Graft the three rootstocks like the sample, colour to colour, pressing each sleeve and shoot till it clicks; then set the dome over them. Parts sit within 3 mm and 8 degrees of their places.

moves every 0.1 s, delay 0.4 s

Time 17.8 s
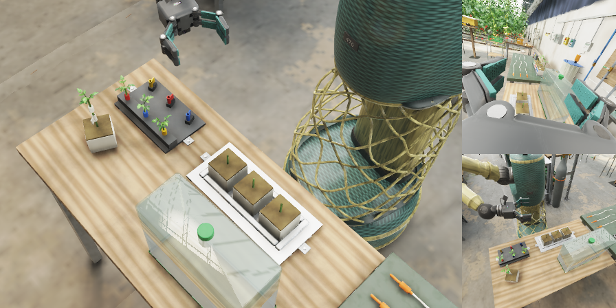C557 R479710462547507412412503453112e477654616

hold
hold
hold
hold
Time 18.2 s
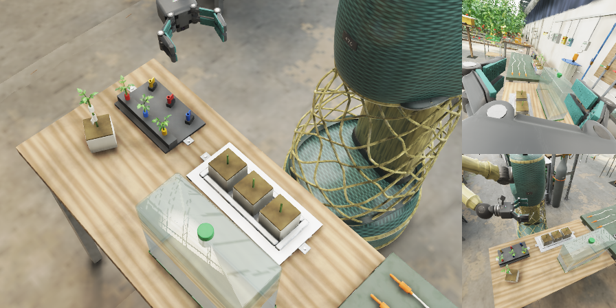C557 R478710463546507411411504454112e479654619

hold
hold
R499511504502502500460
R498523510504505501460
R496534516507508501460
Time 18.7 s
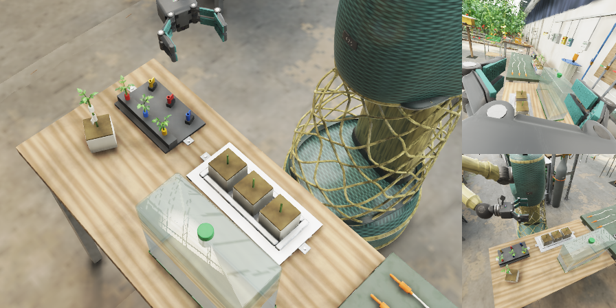C557 R479710463546507411411504454112e479654619

R494542519510510501460
R494545519512512502468
R495543518512513502500
R495541518512513502500
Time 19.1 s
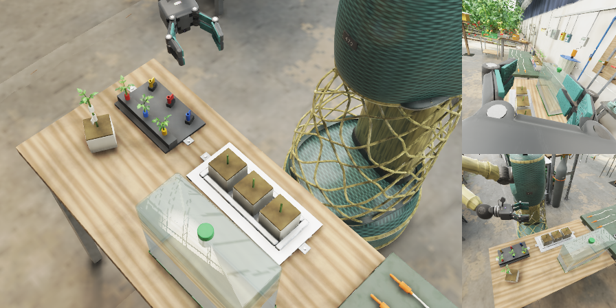C557 R478717466541511410409505459073e479656621

R495540517513513502500
R494539515513513502500
R494538514513513502500
R495539515512513502500
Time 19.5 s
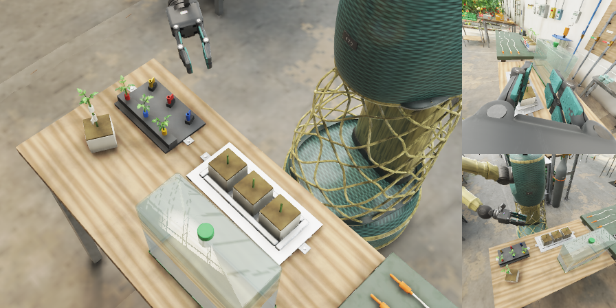C557 R475736474524526407403508477036e480659629

R495539515512513502500
R493542516512513502500e489553520
R493540515512512502500e491539510
R496524508507508502500e494523504
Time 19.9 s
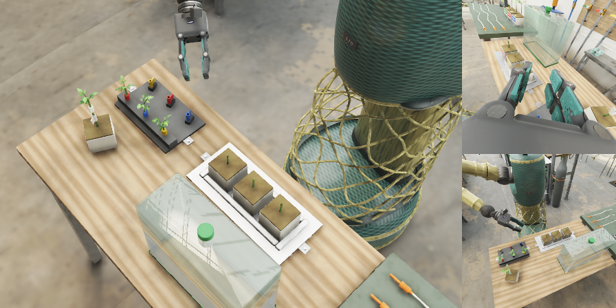C557 R473753481506544410400508498036e479667636

R499508502e498508501
R500500500
hold
hold
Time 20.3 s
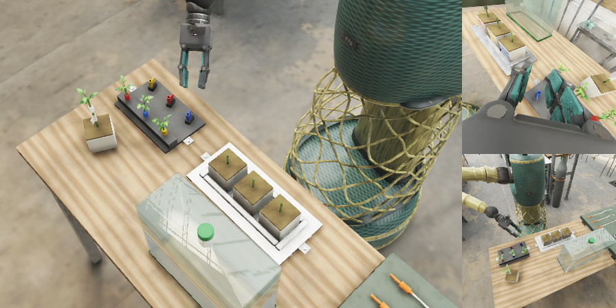C557 R470770487489558419401505516036e475689645

hold
R501500499
hold
R501500499501500500500
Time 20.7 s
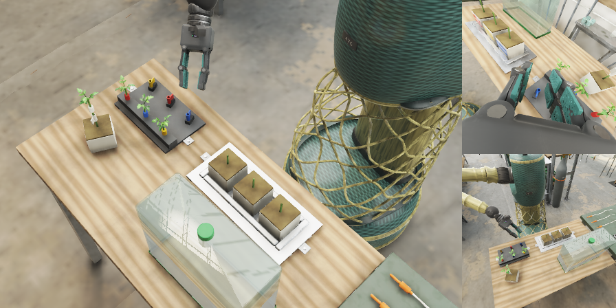C557 R470771488488558420402504517036e475691645

hold
hold
hold
R499507505501502500500
R499515509503503500500
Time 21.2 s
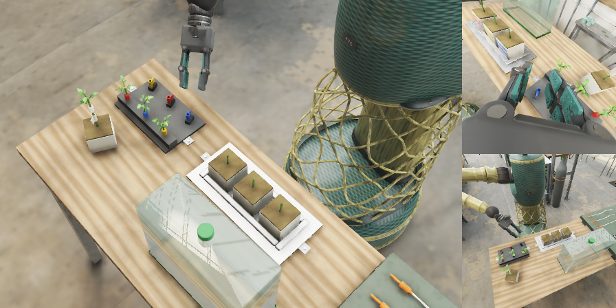C557 R470771487488559420402504517036e474690644

R497526511505506501500
R495532508507508501500
R494529501506507501500
R495520494504504501500
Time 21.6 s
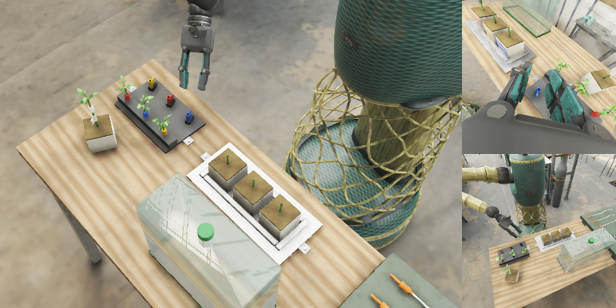C557 R470772488487560421402504519036e474691645

R498510494
hold
hold
hold
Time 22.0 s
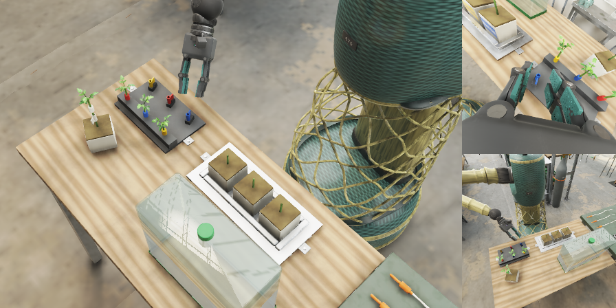C557 R468784491480566427404501528036e471698643

R498507492
R496514485
R495517482
R495515484
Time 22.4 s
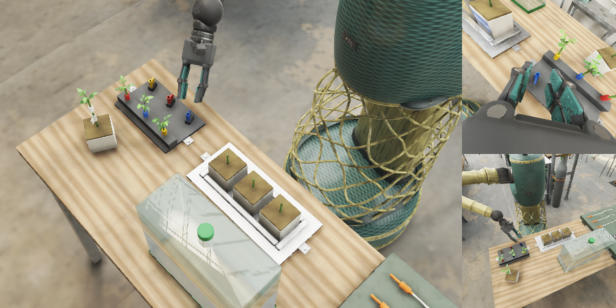C557 R467786490478567429404500529036e469699641

R497512487
R498508490
R499504494
hold
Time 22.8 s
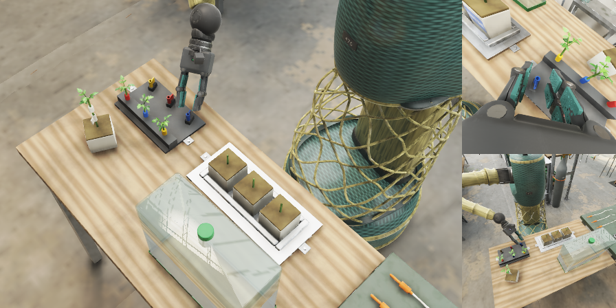C557 R466791485478567429404500529036e465702634

hold
R500500500500501500464
hold
R501500500500500500500
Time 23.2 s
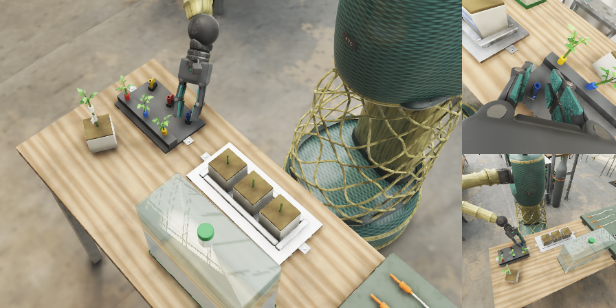C557 R465795481478567429404500529036e462705629

hold
hold
R500500500
hold
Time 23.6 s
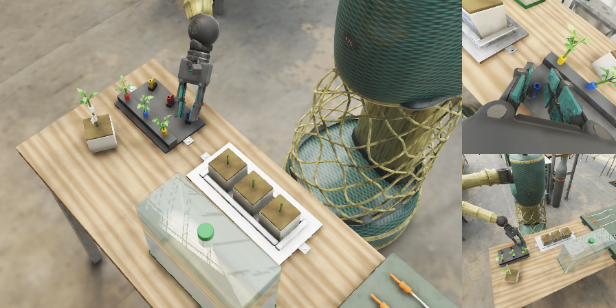C557 R464795481478567429405500530020e462705629

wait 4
R500499501
hold
hold
R500491501
R501482500
R505475496501502500500
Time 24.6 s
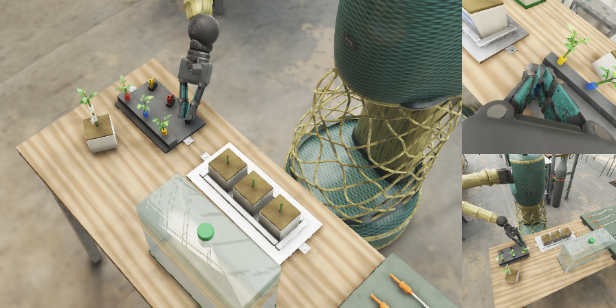C557 R464795481478566429404500529010e462705629

R511472489501504500500
R518469479500507500500
R524468471500509500500
R526471466500511500500
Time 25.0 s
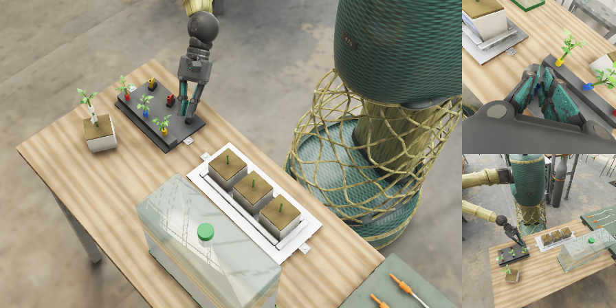C557 R464792481478566429404500530010e463702630

R527474462500512500500
R524477459499511501500
R520481458499510501500
R514488462500508500500
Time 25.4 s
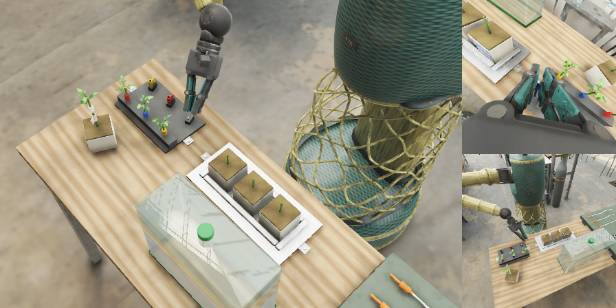C557 R471779473472567432408500539010e460695620

R508493469500505500500
R503497483
hold
hold
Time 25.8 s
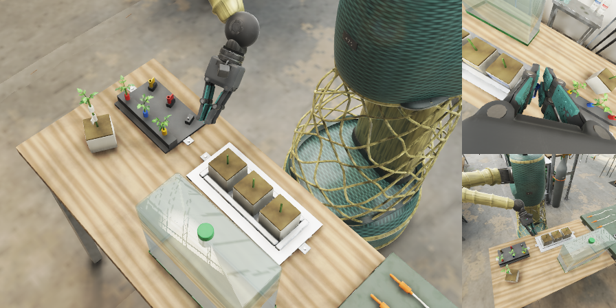C557 R481769456460567437415500553010e455687593

R500500500
hold
R500500499
R500500499
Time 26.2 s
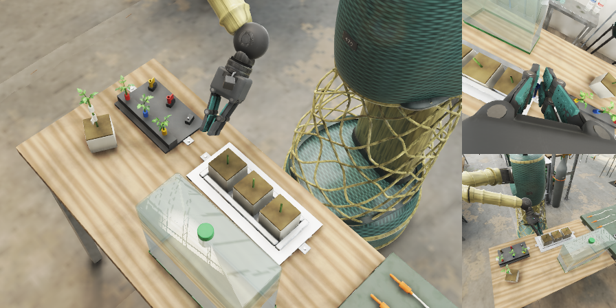C557 R483767448457567439418500557010e454685581

hold
hold
R500500500
hold
R504501495e498504493
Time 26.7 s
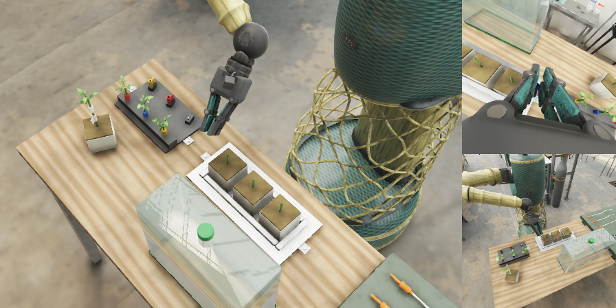C557 R483767448458567439418500557010e454685581

R510502486
R515503479
R517502476
R516503478
R513506483
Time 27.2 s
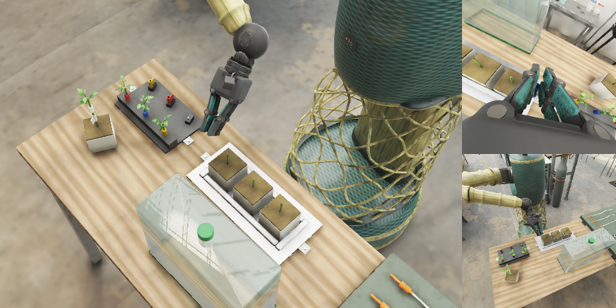C557 R484767447458567439418500557010e454686580

R508508490
R503509496
R501509500
R500509500
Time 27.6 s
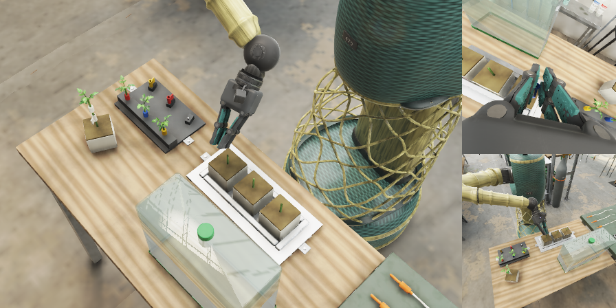C557 R490769438457567439418500557010e453686566

R500507500
hold
hold
hold
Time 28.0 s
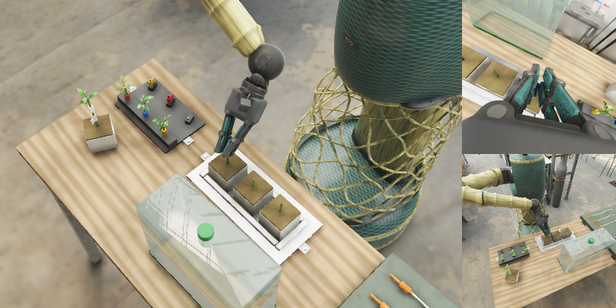C557 R492773435457567439418500557010e453689562

R500502499
R500505499
R500508499
R499508499
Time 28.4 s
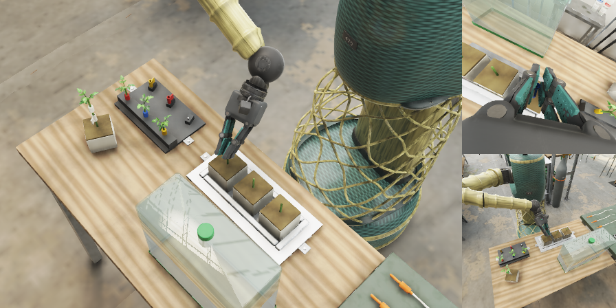C557 R492774435458567439418500557010e453690561

R499511499
R499512499
R499513499
hold
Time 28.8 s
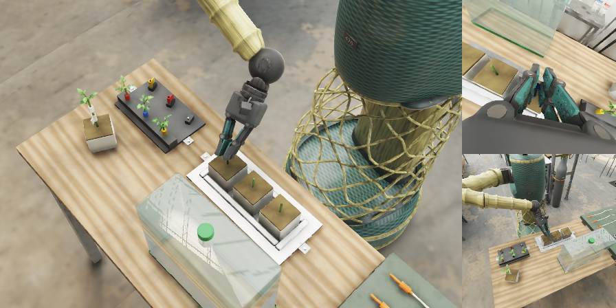C557 R493776435457566438418500557010e452691561

hold
R499506499
R499500499
R499498499
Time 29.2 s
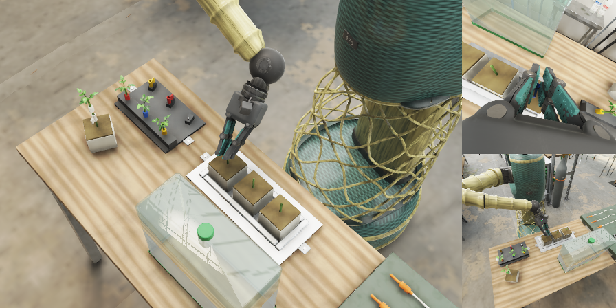C557 R493776435457565438418500557010e452692561

hold
hold
R499499499500501500526
R499500499
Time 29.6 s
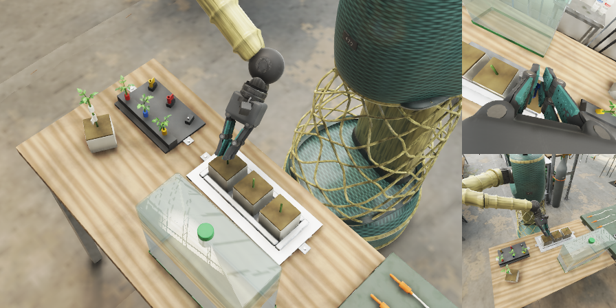C557 R493776435458567439418500557010e452691561

R500501499500500500500
hold
hold
hold
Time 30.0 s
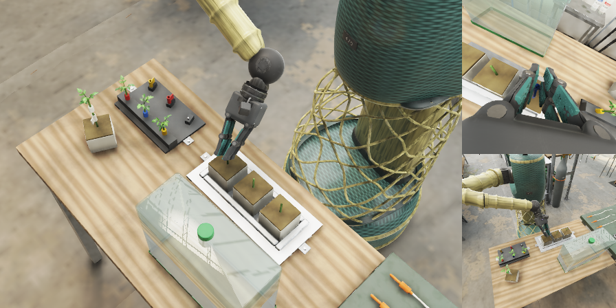C557 R492775435457567439418500557020e452691561

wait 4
R500499501
hold
hold
R501500500
hold
R501499501
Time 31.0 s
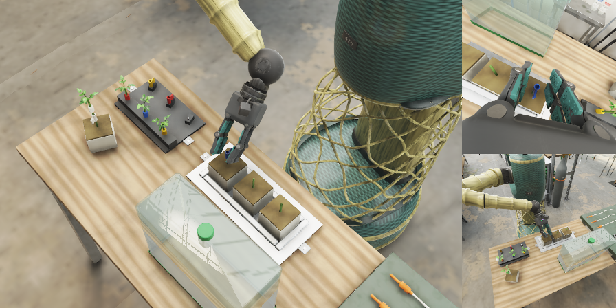C557 R492776435457567439418500557036e452691561

R503493506
R505486512
R502482524500499500500
R496485534
R486490540500499500500
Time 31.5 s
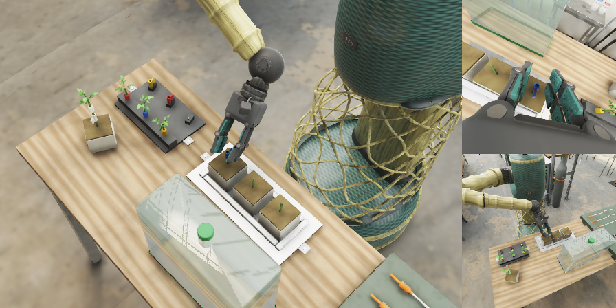C557 R493775436457567439418500557036e452691561

R478495541500498500500
R473500542500498500500
R470503543500498500500
R469505542500498500500
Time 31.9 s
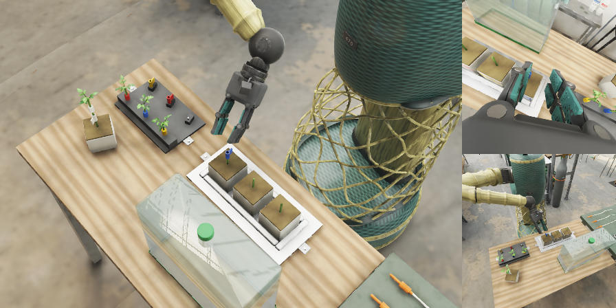C557 R492769447458567438417500556036e453686572

R469506543500498500500
R469508544500498500500
R470509544501498500500
R471509544501498500500e527518562
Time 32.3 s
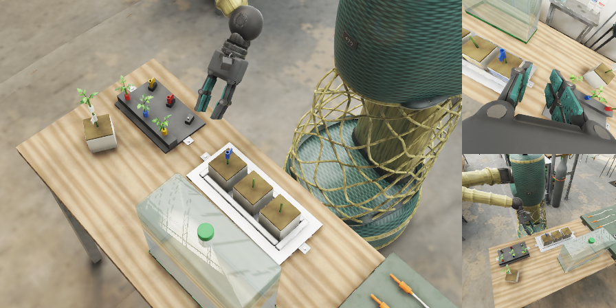C557 R480769465460566437416500554036e456688601

R472510544500498500500
R473511544500498500500
R473511542501498500500
R473512541501498500500
